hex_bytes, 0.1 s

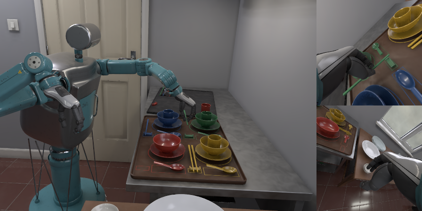R -277 351 748, 0 100 0, 87 0 -49, 48, tips 15 15 124, 21 78 126, 4 78 125. L 159 476 1145, 0 100 -3, -100 0 5, 1, tips 16 -39 124, 21 -54 125, 4 -54 125. Base. Camera 553, 1 34 94, 100 -3 0

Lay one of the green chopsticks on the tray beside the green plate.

8008008008008008007FF80080080080080080080080080082C7FD8C97EF7FA7DEFFF800800800800800800800800800800800800
